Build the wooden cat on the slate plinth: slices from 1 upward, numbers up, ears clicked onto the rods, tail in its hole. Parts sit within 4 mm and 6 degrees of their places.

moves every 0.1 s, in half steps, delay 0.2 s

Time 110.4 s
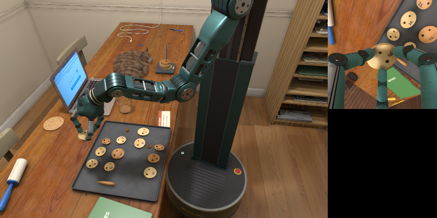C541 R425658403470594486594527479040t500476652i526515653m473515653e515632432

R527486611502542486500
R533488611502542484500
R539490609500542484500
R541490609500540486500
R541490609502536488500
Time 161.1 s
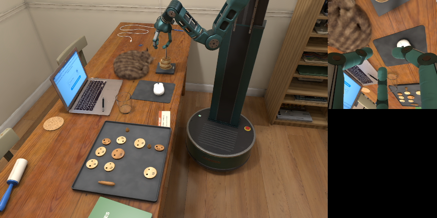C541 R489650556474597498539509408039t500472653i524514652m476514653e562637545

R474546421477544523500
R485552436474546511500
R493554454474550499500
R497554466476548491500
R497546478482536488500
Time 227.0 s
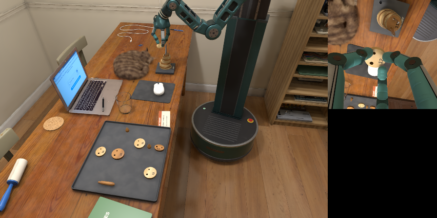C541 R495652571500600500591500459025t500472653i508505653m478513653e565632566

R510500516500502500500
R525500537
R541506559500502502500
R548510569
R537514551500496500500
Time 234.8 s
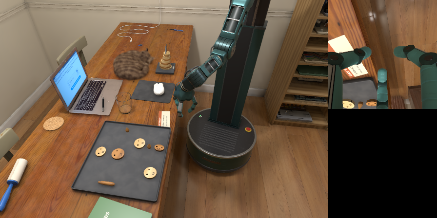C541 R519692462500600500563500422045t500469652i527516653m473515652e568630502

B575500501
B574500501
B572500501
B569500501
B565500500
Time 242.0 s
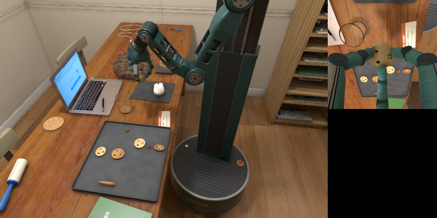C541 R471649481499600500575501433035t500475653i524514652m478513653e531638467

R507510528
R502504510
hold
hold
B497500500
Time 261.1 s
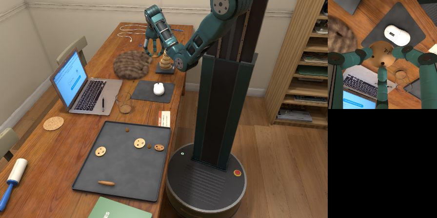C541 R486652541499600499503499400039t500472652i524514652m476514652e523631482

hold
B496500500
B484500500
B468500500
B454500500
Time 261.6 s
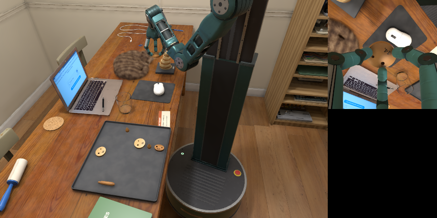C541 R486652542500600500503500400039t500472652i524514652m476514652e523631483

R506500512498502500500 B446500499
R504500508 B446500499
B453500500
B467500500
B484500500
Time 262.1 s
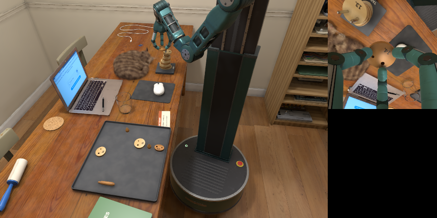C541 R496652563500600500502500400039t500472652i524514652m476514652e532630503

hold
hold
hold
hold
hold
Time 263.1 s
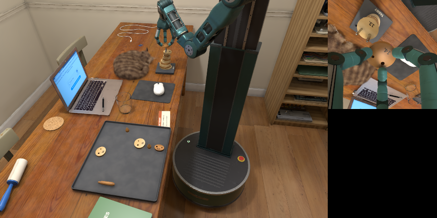C541 R499652570500600500502500400039t500472652i524514652m476514652e536630511

R517510564
R513516552
R509512530
hold
hold
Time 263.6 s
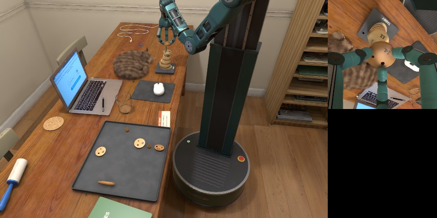C541 R502654580500600499502499400039t500472652i524514652m476514652e537628516

hold
hold
hold
R500502500
R498506500
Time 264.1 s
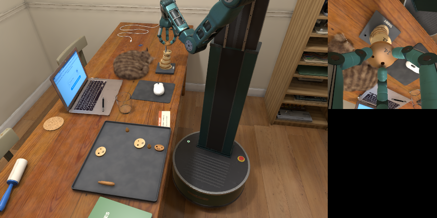C541 R503654582500600500502500400039t500472652i524514652m476514652e537628517

R498510500
R500510500
R500510500
R500510500
R500512500
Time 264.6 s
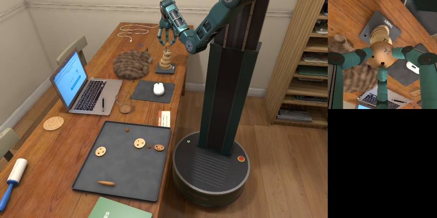C541 R502656582500600500502500400039t500472652i524514652m476514652e537628516

R500516500
R498512500
hold
R500500500
hold
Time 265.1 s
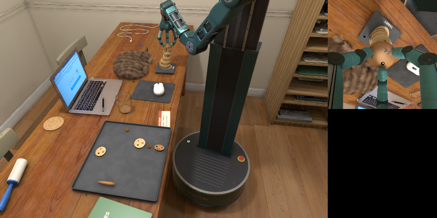C541 R503658582500600500502500400040t500472652i524514652m476514652e538629516

hold
hold
hold
hold
R498516500
R498532500
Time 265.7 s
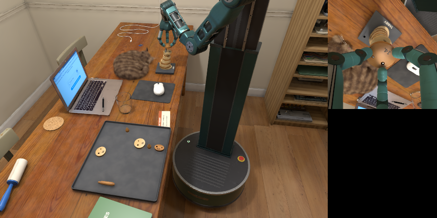C541 R503658582500600500502500400040t500472652i524514652m476514652e538629516

R498540500
R498536500i490494496
R500522500t500504498i493496497m507496497
R500510500t500499500i500500499m500500499
Rt500495501i505503501m495503501
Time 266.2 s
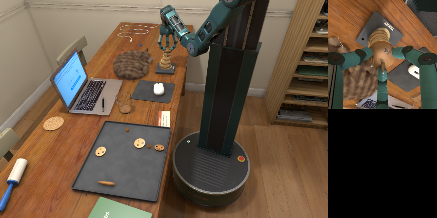C541 R503666582500600500502500400040t500472652i524514652m476514652e539630514

Rt500494501m494503501
Ri505503501
R500500500t500498500
hold
hold
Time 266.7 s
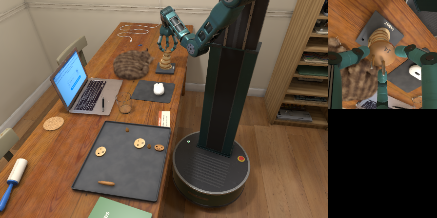C541 R502666582500600500502500400051t500466653i529517653m471517653e539630514

hold
R500478500
R498454496500498500500t500503500i497498500m502499500
R485434478502496500500t500503499i496498499m505497499
R471432457502494500500t500502500i498499500m502499500
R452450431502488502500t500502500i497498499m504498499
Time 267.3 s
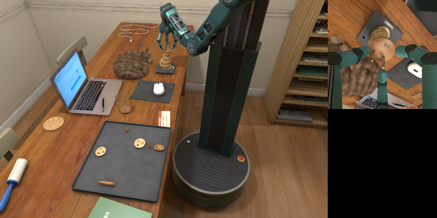C541 R502660581500600500503500400050t500467652i529517653m471517653e539630514

R442476411504482504500t500500501i500500501m499500500
R440496399504480504500
R444502397502484506500i501500500
R450504395500488504500
R456508393498492502500
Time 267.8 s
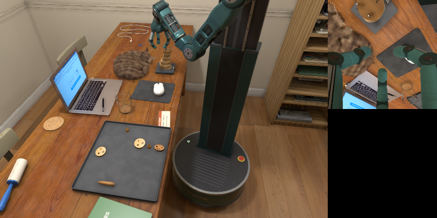C541 R489652561497600504516505401046t500469653i527516653m473515652e534632506

R461510391
R467512389
R473514387498500502500
R477516386498498502500
R481518386498494502500
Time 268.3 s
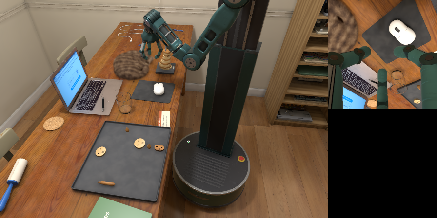C541 R478654534495600504520505402046t500469653i527516652m473516652e533636493

R481520386498490502500
R477522388498484506500
R473524391498480508500
R469526391498474510500
R467526391498470510500
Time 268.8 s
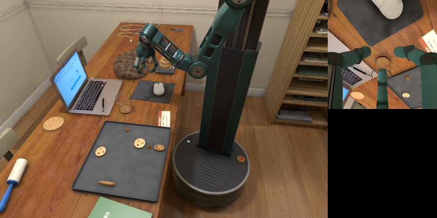C541 R473659505491600503528505404046t500469653i527516652m473516652e537639480

R468528393498470510500
R468530393498470510500
R472532393496476510500
R477532390494482508500
R487534390494490502500
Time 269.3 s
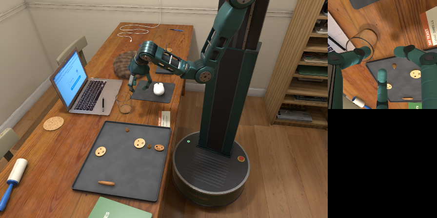C541 R464666477483598499551508414046t500469653i527516652m473516652e541640472

R495534390494500498500
R503538392494514492500
R512540398494524488500
R516538412496532486500
R520536426498536486500
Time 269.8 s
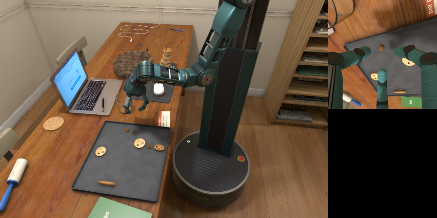C541 R462676449484599495550504414046t500469653i527516652m473516652e539639464

R519534436500536484500
R517534442500536484500
R515536446502538486500
R513538450504536488500
R511536456504524492500
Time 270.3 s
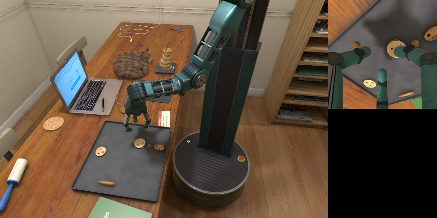C541 R467685431495600498521499402046t500469653i527516652m473516652e529632452

R509532466
R506520482
R502508494
hold
hold
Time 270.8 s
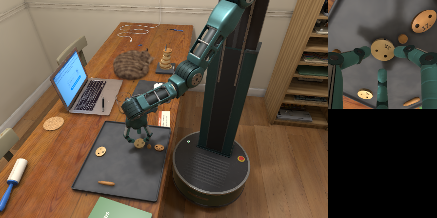C541 R469693423500600500507501400046t500469653i527516652m473516652e523625444

R498510498
R500520498
R500526498
R500526500
R498522500
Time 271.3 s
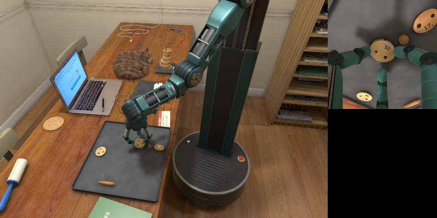C541 R469695423500600500507500400046t500469653i527516652m473516652e522624443

R500516500
R500508500
R500504500
hold
hold
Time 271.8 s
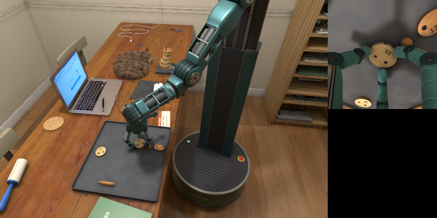C541 R469699422500600500507500400046t500469653i527515652m473516652e521623442

Rt500504499i499499500m502499500
Rt500506499i497498500m504498500
hold
Rt500504500i497498500m504498500
Rt500504500i496498500m504498500
Rt500504500m504497500
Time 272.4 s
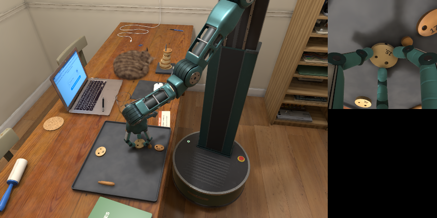C541 R469699422500600500507500400040t500474652i526515652m475514652e521623442

Rt500504500i501500500m505497500
Rt500501500i499500500m501499500
Rt500503498i495497498m505497497
R502504500t500507497i490494497m509495496
Rt500509496i487493495m512493494
Rm512493495
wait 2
R502498500
R500490500
R500472500
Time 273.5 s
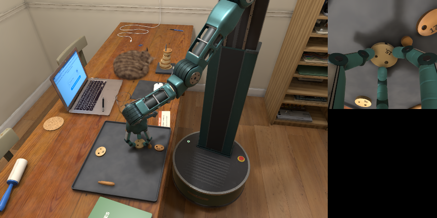C541 R469699422500600500507500400036t500476652i525514653m477513653e521623442

R498452504
R496434514498494502500
R493424524498486504500
R489434526496476508500
R485452524496468512500
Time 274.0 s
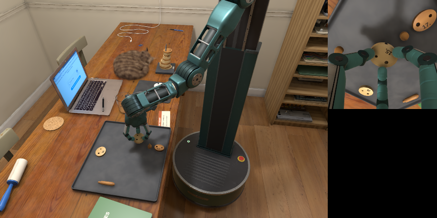C541 R468688424499600499510499401036t500476652i525514653m477513653e523626445

R481466524496462514500
R477470523496462514500
R475470525498462514500
R471472527500464516500
R467472529500464518500
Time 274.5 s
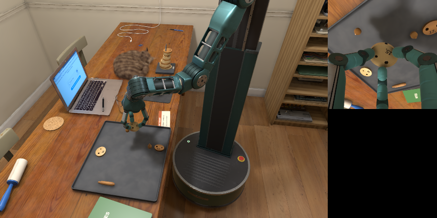C541 R463677430489599494539499408036t500476652i525514653m477513653e530632452

R465472535502464518500
R461470543504464518500
R455468555506466518500
R452466571506470518500
R454464585508476516500
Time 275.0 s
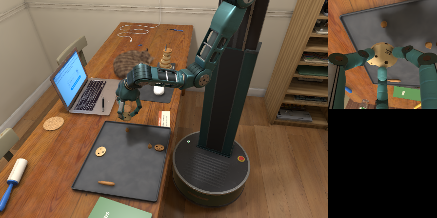C541 R454669439477597491566508425036t500476652i525514653m477513653e534636459

R464464599508488510500
R476468607508500504500
R493470610506512498500
R507474610504522494500
R521476610500532490500
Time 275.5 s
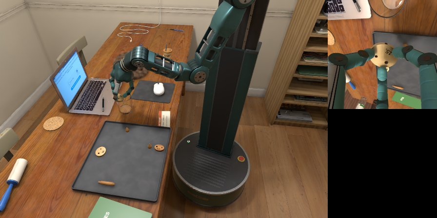C541 R445661463471595494573519435036t500476652i525514653m477513653e533637468

R530480607500536488500
R538482601498538486500
R544482597498538486500
R546484599498538486500
R548486601500536486500
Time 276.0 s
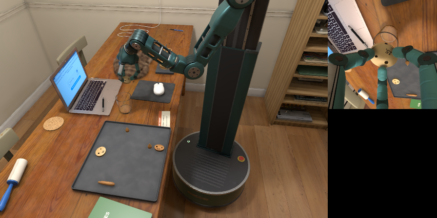C541 R452655490479598500553512416036t500476652i525514653m477513653e530636475

R548488605500532488500
R546488605500526490500
R542490607500520492500
R541492609502512494500
R539494609502506496500
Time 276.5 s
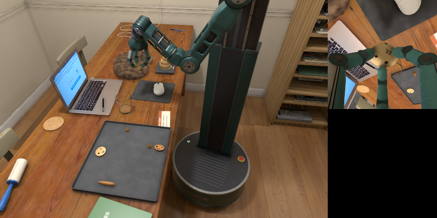C541 R465652517489599503529506405036t500476652i525514653m477513653e528635484

R539494609504504498500
R541496609
R546498607504504500500
R552500603502508498500
R558502599500512496500
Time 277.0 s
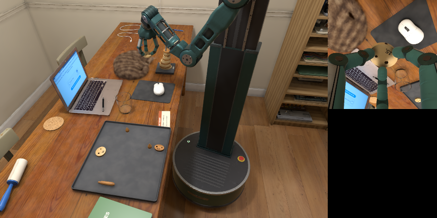C541 R475651545492600505524507403036t500476652i525514653m477513653e530633496

R564504597498518494500
R570506594496524494500
R570508590494530492500
R566510586492532492500
R552510569496522494500
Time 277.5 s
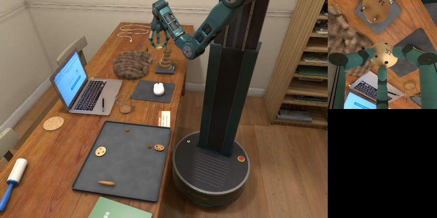C541 R491652570497600503510503401036t500476652i525514653m477513653e534630509

R535508549500510498500
R519506526
hold
hold
hold
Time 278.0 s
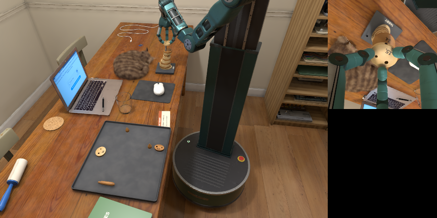C541 R502654583500600500496500400036t500476652i525514653m477513653e536627518

hold
hold
R498502498
R498504498
R498506500
R500506500
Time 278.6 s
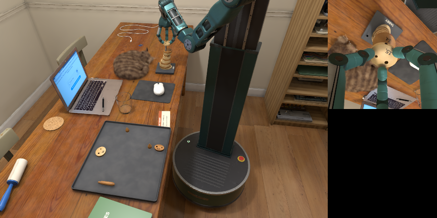C541 R501654583500600500497500400036t500476652i525514653m477513653e536627518

R500508500
R500510500
R500510500
R500510500
R500514500
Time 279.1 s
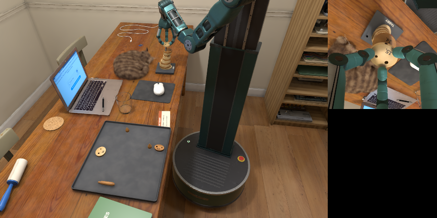C541 R501656583500600501497501400036t500476652i525514653m477513653e536627517

R500512500
R500508500
R500498500
R498494500
hold
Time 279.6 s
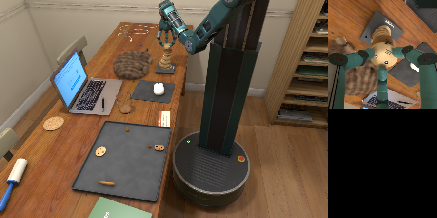C541 R501659583500600500497500400036t500476652i525514653m477513653e537628516

hold
hold
hold
R500502500
R500504500
R500506500
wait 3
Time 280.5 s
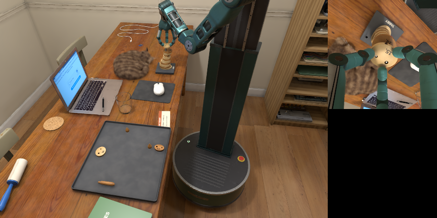C541 R501658583500600500497500400036t500476652i525514653m477513653e537628516

hold
R498510500
R498522500
R498528500
R500526500i488493495
R500516500t500505498i491495497m508495497
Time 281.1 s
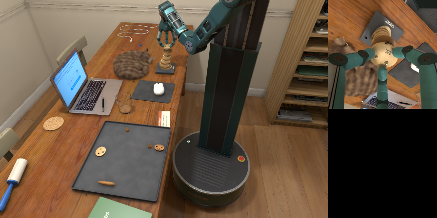C541 R501661583500600500497500400036t500476652i525514653m477513653e537628516

Rt500498500i498499499m501499499
Rt500493500i502501500m496502500
Rt500492500i503502500m495503500
hold
hold
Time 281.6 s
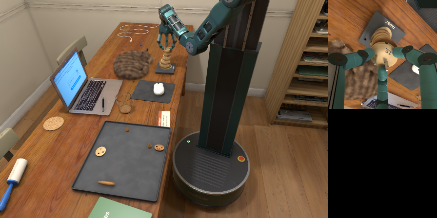C541 R501664583500600500497500400038t500474652i525515652m477513652e538629515

hold
hold
hold
R500476500t500501500i499500500m501500500
R498454494t500503499i495497498m505497498
R483448464502498506500t500501500i498499500m502499500
